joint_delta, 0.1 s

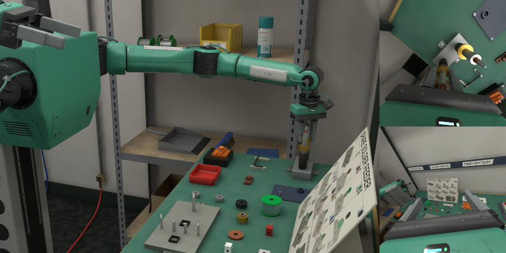R joints 32 69 40 138 -88 90 30, 384 -382 530, 91 31 -28, 31 -95 -3, 110. L joints 86 28 -90 40 -93 86 -46, 803 359 112, 1 2 -100, -86 -51 -2, 31. Torso joints 613. Base. Camera 819 -1051 622, -28 90 -33, 96 29 0

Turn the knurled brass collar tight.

L501500498503499496214494 B500500500
